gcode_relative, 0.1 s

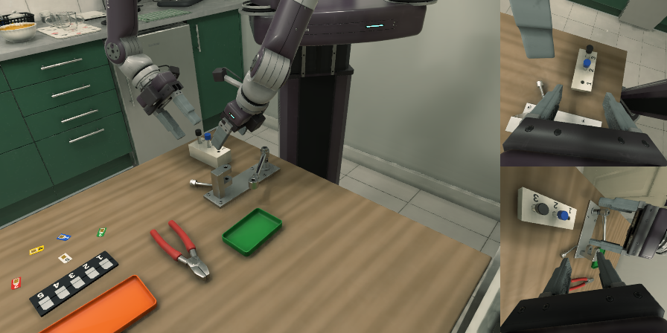R 285 -398 931, 40 57 -72, 16 73 67, 49. L 276 -300 895, -39 -41 -82, -73 68 1, 76. Camera 1021 -279 1299, -83 3 -56, 6 100 -5

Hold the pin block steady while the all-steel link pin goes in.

T1 G91 G1 X7.2 Y-1.9 Z-0.3 A-2.9 B-3.9 C6.5 S45.5
